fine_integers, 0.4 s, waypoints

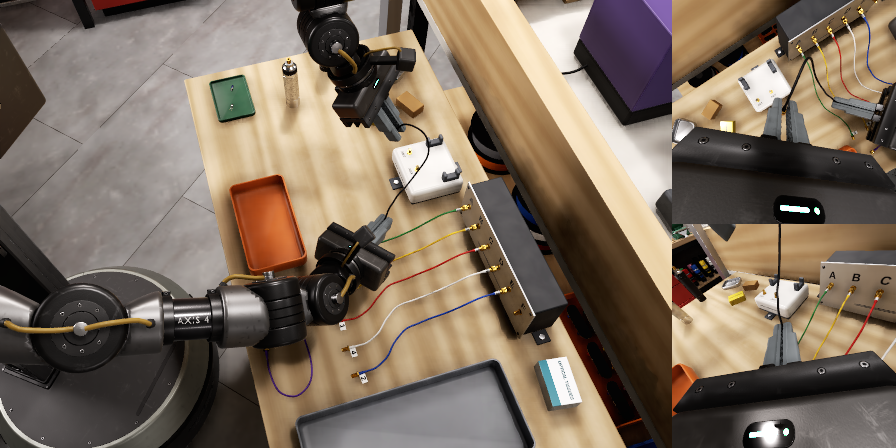R 648 242 879, 19 92 -34, 98 -21 0, 1. L 625 354 980, 50 7 -87, -10 -98 -14, 8. Camera 770 -270 1758, -19 47 -86, 94 35 -1
64797,24166,87938,-16365,-13303,-11506,89,62529,35369,98045,-29256,2049,-7710,820

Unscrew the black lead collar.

64814,24132,87901,-16383,-13302,-11509,0,61701,32301,101510,-29971,6108,-5185,8
